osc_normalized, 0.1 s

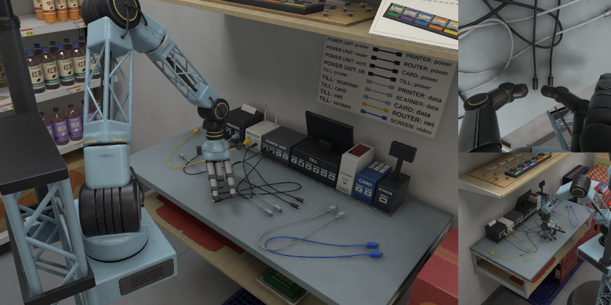R 488 219 39, -6 -20 -98, -30 -93 21, 22, tips 0 -24 158, 30 122 159, 0 22 160, -30 125 157. Base. Camera -126 -818 851, 47 73 -49, 85 -53 2

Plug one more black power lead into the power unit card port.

[0.032, -0.023, -0.052, -0.001, 0.002, 0.014, 0.71, 0.000, 0.000, 0.000, 0.000, 0.000, 0.000, 0.000, 0.000, 0.000, 0.000, 0.000, 0.000, 0.000, 0.000, 0.000]
